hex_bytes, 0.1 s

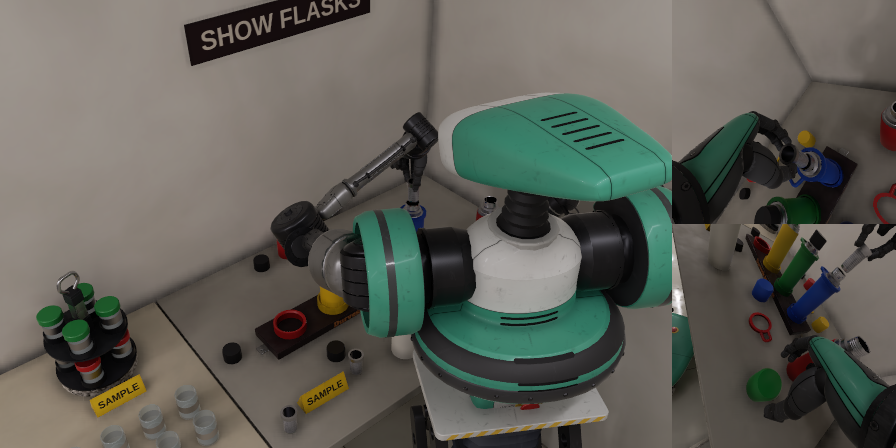R 415 1027 1242, 0 100 0, -98 0 20, 78, tips 15 0 124, 24 93 125, 7 93 125, -10 40 66, -21 39 60. L 153 846 1298, 1 100 3, 16 3 -99, 27, tips 15 -25 124, 24 -68 125, 7 -66 125, -10 -43 56, -22 -42 51. Base. Camera 1116, -2 60 80, 100 3 0

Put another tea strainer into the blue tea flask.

8008008008008008002EF8008008008008008008008008008008008008008008007FE7F986D8197FD7FFE17800800800800800800800800800800800800800800800800800800
